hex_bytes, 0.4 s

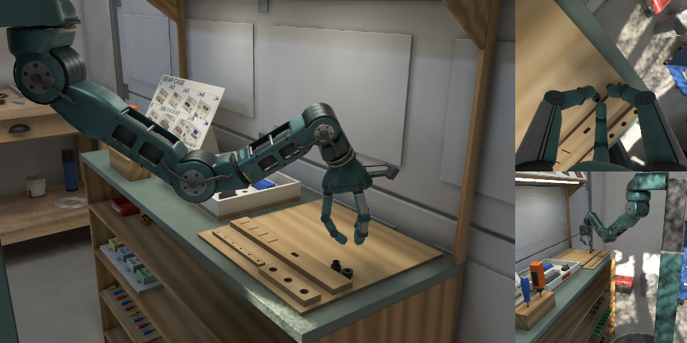R 190 462 951, 12 96 -27, -64 -13 -76, 24, tips 0 -20 152, 17 10 152, -17 10 153. Base. Camera 1389, 0 32 95, 100 1 0

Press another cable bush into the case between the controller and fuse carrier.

6E68B990290A501B1AD7F800800800800800800800800800800800800
